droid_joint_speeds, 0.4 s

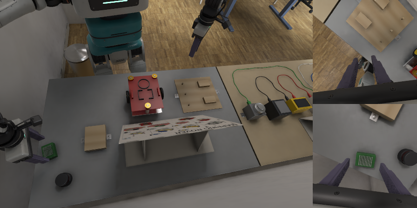R joints 95 51 -111 63 -79 77 95, 552 -439 66, 0 0 -100, 100 9 0, 87. L joints 107 78 -94 127 100 -98 -93, 340 331 183, 0 0 -100, 62 -78 0, 38. Torso joints 351. Base. Camera 813 -123 736, -40 25 -88, 37 93 10

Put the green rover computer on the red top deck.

[-0.15, -0.05, 0.00, -0.07, -0.01, -0.14, -0.01, 0.32, 0.00, 0.00, 0.00, 0.00, 0.00, 0.00, 0.00, 0.70, 0.000, 0.000, 0.000, 0.000]
